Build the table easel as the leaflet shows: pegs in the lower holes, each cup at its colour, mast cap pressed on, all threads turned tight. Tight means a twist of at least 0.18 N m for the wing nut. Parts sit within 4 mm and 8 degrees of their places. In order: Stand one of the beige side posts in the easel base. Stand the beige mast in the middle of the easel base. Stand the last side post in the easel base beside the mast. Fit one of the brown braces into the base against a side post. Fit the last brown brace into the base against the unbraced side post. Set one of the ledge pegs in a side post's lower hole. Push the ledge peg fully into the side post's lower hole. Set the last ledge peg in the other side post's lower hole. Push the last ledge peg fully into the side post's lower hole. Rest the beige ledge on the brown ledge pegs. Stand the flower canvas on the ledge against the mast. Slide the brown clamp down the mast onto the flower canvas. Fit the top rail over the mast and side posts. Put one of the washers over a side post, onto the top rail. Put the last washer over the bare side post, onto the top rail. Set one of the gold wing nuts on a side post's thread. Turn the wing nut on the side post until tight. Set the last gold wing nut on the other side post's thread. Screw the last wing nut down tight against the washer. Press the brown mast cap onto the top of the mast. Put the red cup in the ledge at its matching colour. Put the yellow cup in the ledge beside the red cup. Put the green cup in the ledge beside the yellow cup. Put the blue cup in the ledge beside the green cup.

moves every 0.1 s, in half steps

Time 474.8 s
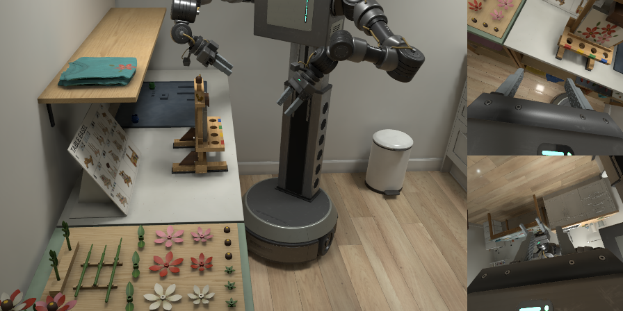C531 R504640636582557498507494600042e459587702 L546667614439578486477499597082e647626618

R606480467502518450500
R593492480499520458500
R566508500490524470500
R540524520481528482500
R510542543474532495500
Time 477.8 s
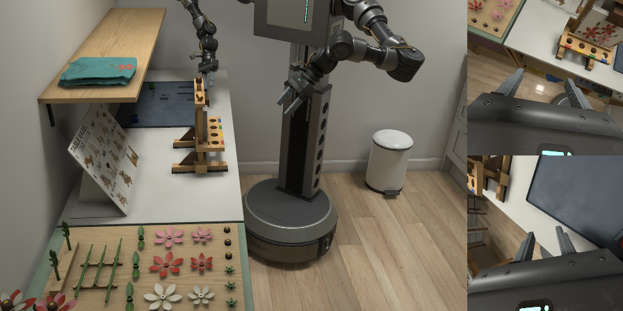C531 R469710769497579439432543559042e438606833 L546668614439578486477499597082e647626618

R447536613507484552500
R449534609507486552500
R450534606507486552500
R456530594505488546500
R468522567503490533500
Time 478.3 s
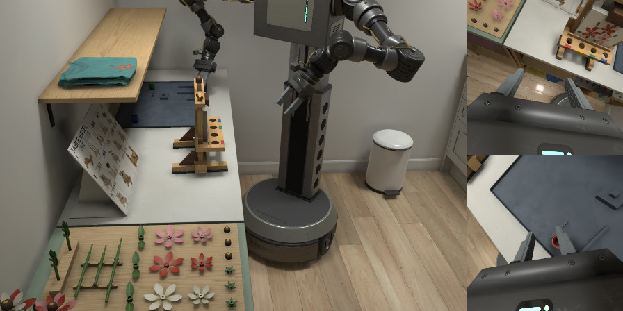C531 R457717794473577442414508551042e444612840 L546667614439578486477499597082e647626618

R482514539501494522500
R493508518
hold
hold
hold
hold
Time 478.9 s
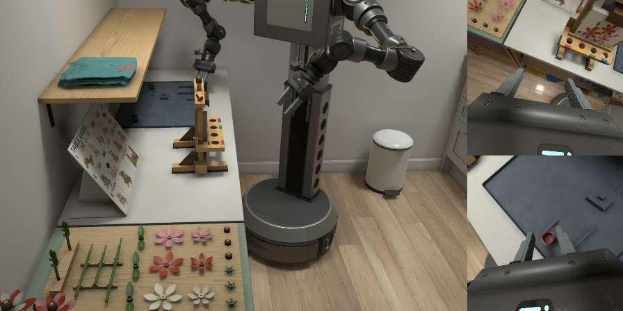C531 R455719799467574442413500549042e447615842 L546667614439578486477499597082e647626618

R499504498
R499508498
R499516498
R500522500500502500500
R500530500
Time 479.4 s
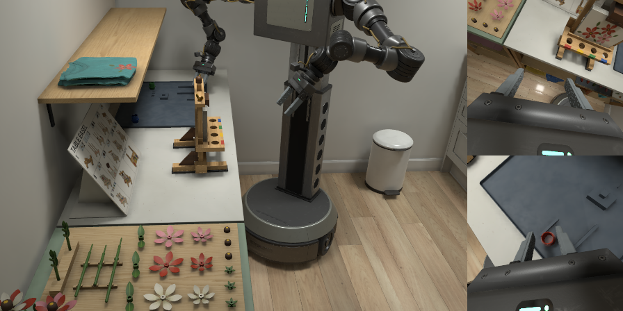C531 R455722799467574442413500549042e449617843 L546667614439578486477499597082e647626618

R499534498
R499536498500502500500
R499532498
R500524500
R500514500
